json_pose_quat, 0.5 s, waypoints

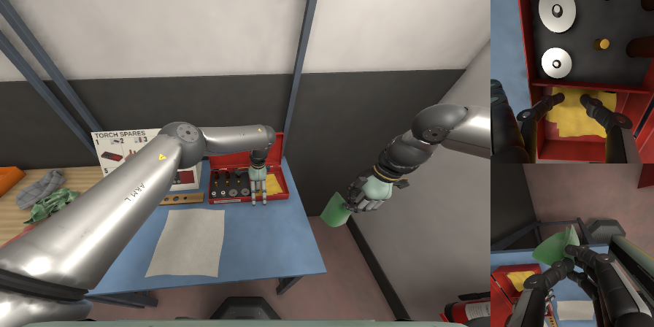R 421 -356 190, -2 10 -99, -100 -9 1, 0, tips 0 -8 146, 23 -1 145, 0 9 149, -23 -4 144. L 609 -53 41, 1 0 -100, 100 8 1, 23, tips 0 21 145, 23 -102 130, 0 -20 146, -23 -102 129. Base. Head 0 45. Camera 137 -3 669, 70 0 -71, 0 -100 0
{"right": {"position": [0.421, -0.356, 0.190], "rotation": [0.030, -0.736, 0.675, 0.042], "gripper": 0.000, "thumb": [0.000, -0.008, 0.146], "index": [0.023, -0.001, 0.145], "middle": [0.000, 0.009, 0.149], "ring": [-0.023, -0.004, 0.144]}, "left": {"position": [0.609, -0.053, 0.041], "rotation": [0.001, 0.677, 0.736, 0.003], "gripper": 0.023, "thumb": [0.000, 0.021, 0.145], "index": [0.023, -0.102, 0.130], "middle": [0.000, -0.020, 0.146], "ring": [-0.023, -0.102, 0.129]}, "base": [0.000, 0.000, 0.000], "head": [0.000, 0.785]}

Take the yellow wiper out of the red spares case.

{"right": {"position": [0.421, -0.356, 0.189], "thumb": [0.000, 0.003, 0.140], "middle": [0.000, -0.003, 0.145]}, "left": {"position": [0.609, -0.053, 0.024]}}
